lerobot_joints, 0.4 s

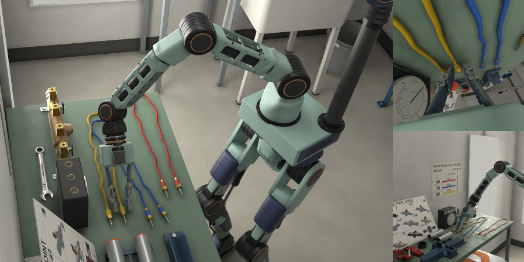R joints 26 56 2 89 56 53 45, 597 -48 874, 26 64 -72, -92 38 0, 28. Torso joints 394. Camera 1224 813 2307, -50 -49 -71, -78 61 13
{"j1.pos": 26.3, "j2.pos": 55.8, "j3.pos": 2.4, "j4.pos": 89.4, "j5.pos": 55.8, "j6.pos": 53.4, "j7.pos": 45.4, "grip.pos": 20, "t1.pos": 393.9}

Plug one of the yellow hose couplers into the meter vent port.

{"j1.pos": 26.0, "j2.pos": 56.7, "j3.pos": 2.3, "j4.pos": 89.1, "j5.pos": 55.5, "j6.pos": 52.8, "j7.pos": 45.5, "grip.pos": 9, "t1.pos": 392.7}
